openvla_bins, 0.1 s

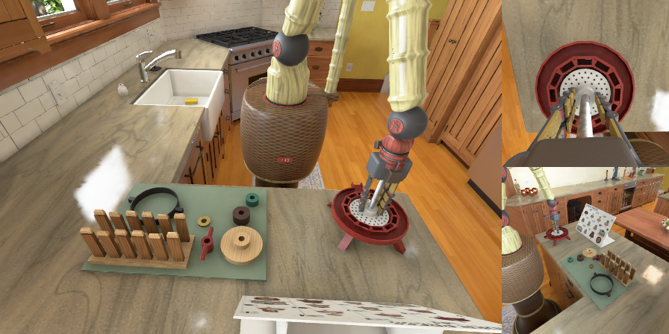R 362 115 765, -1 79 61, -100 -2 1, 38. Base. Camera 653, 1 -79 -62

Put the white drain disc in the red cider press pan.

128 128 128 128 128 128 94 128 128 128
